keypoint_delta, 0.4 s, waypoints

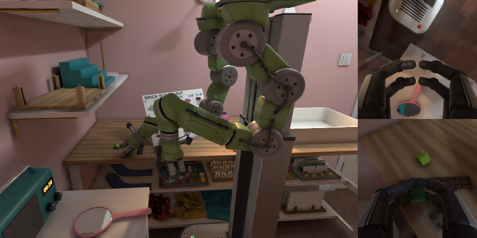R -278 534 1004, -61 69 39, 54 0 84, 0, tips 18 -8 141, 18 3 139, -18 21 146, -18 -21 146. L -31 443 620, 0 100 0, 55 0 -83, 4, tips 18 10 131, 18 -11 130, -18 -10 131, -18 10 131. Base. Camera 562, 0 34 94, 100 0 0

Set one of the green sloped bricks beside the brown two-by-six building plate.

R501499500487500481511500518t500489505i500517508m500499501r500502501
